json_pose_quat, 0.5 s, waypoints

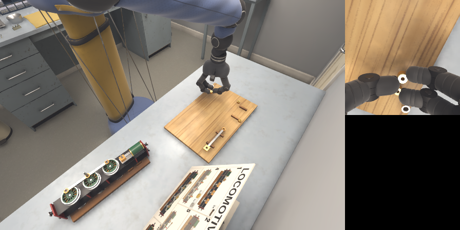R 736 -190 41, 0 1 -100, -100 1 0, 3, tips 0 -15 158, 15 13 161, -15 6 158. Camera 819 -808 633, -27 55 -79, 92 39 -3
{"arm": {"position": [0.736, -0.190, 0.041], "rotation": [0.002, -0.702, 0.712, 0.001], "gripper": 0.003, "thumb": [0.000, -0.015, 0.158], "index": [0.015, 0.013, 0.161], "middle": [-0.015, 0.006, 0.158]}}

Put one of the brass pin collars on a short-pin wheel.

{"arm": {"position": [0.723, -0.218, 0.076], "rotation": [0.003, -0.697, 0.717, 0.001], "gripper": 0.000, "thumb": [0.000, -0.010, 0.155], "index": [0.015, 0.006, 0.157], "middle": [-0.015, 0.007, 0.158]}}
